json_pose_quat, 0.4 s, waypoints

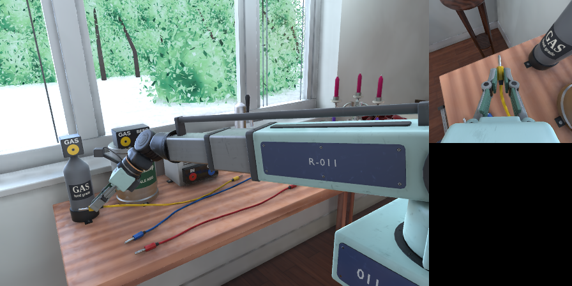R 415 -695 889, 69 -27 -67, -36 -93 0, 13. Base. Camera 502 115 1269, -49 -82 -29, -85 52 -5
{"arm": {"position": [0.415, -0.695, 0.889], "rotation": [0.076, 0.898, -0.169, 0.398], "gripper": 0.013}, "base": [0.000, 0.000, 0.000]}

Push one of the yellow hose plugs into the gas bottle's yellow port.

{"arm": {"position": [0.427, -0.704, 0.946], "rotation": [0.179, 0.821, -0.401, 0.365], "gripper": 0.000}}
